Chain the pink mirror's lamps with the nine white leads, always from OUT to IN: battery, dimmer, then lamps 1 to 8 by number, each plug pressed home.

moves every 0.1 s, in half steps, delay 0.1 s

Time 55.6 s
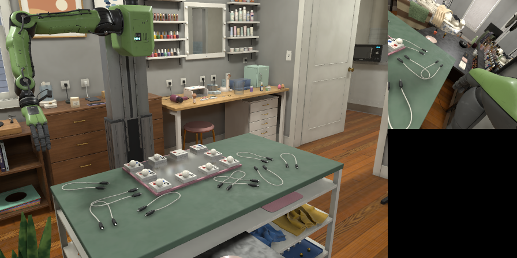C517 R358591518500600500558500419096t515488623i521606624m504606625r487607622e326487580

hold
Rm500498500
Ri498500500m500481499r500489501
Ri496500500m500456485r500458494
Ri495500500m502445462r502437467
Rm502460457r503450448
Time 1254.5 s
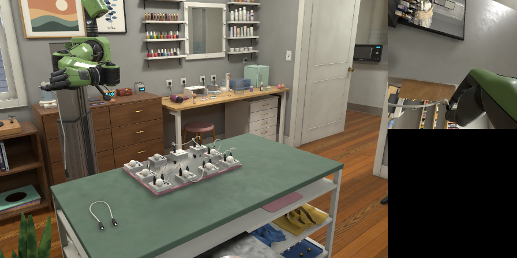C517 R376539507404525486505464407000t514536625i516558626m507544566r490542558e362525580

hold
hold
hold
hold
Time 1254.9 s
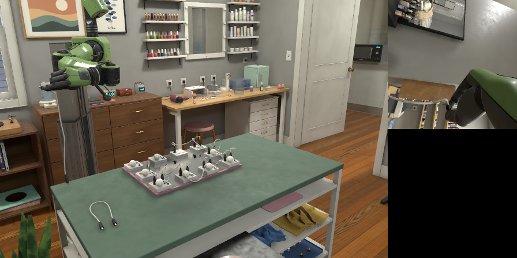C517 R376539507404525486505464407000t514536625i516558626m507544566r490542558e362525580

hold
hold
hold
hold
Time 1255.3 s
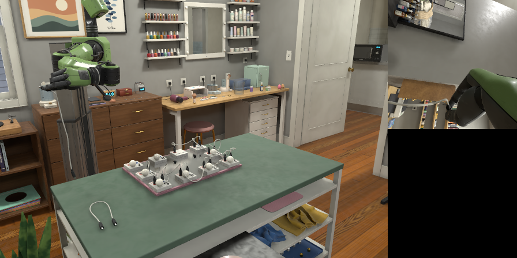C517 R376539507404525486505464407000t514536625i516558626m507544566r490542558e362525580

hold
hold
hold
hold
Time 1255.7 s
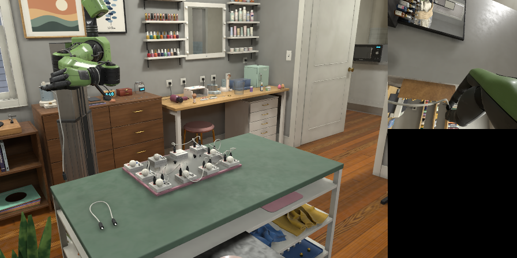C517 R376539507404525486505464407000t514536625i516558626m507544566r490542558e362525580

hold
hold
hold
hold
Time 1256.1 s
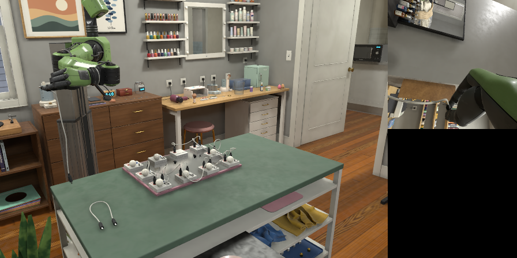C517 R376539507404525486505464407000t514536625i516558626m507544566r490542558e362525580

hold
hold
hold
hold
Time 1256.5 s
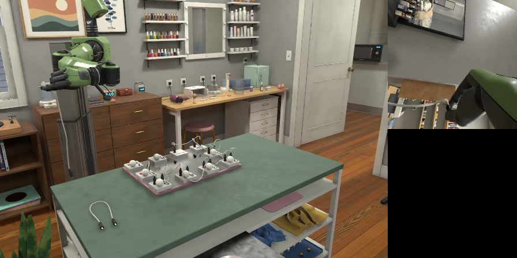C517 R376539507404525486505464407000t514536625i516558626m507544566r490542558e362525580

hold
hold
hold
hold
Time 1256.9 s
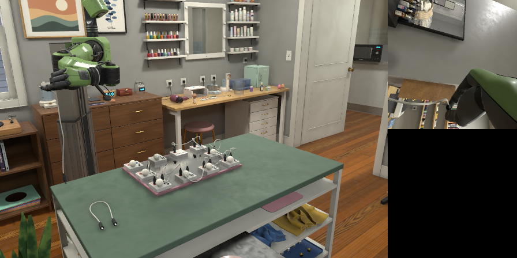C517 R376539507404525486505464407000t514536625i516558626m507544566r490542558e362525580

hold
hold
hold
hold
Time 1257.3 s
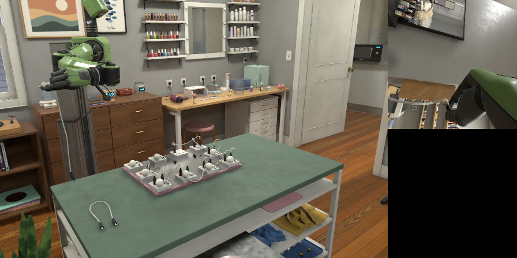C517 R376539507404525486505464407000t514536625i516558626m507544566r490542558e362525580

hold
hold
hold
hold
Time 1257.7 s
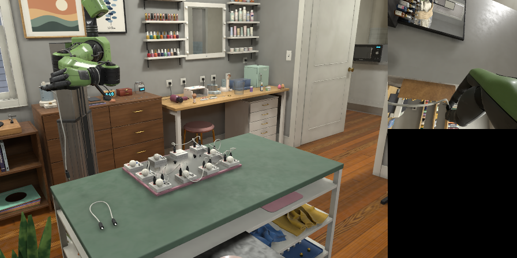C517 R376539507404525486505464407000t514536625i516558626m507544566r490542558e362525580

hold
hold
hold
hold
